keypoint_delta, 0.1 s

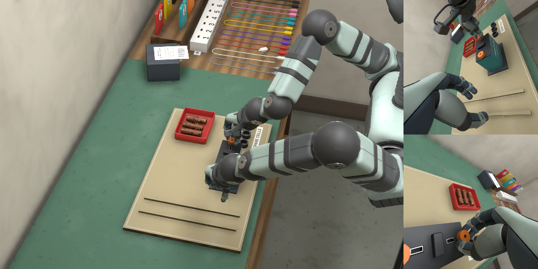R 114 1271 1414, -2 100 -1, -40 0 92, 15, tips 14 26 104, 20 54 105, 5 53 105, -8 37 47. L 71 1239 1179, 0 100 0, 36 0 -93, 34, tips 13 -16 104, 20 -63 105, 5 -63 105, -8 -34 55. Base. Camera 2236, 1 66 75, 100 -2 0

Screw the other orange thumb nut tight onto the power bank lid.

R500501500496499515508499487t500507498i499495499m500498499r500500500 L500500500499500504502500496t500500500i500500500m500500500r500500499 B500500500
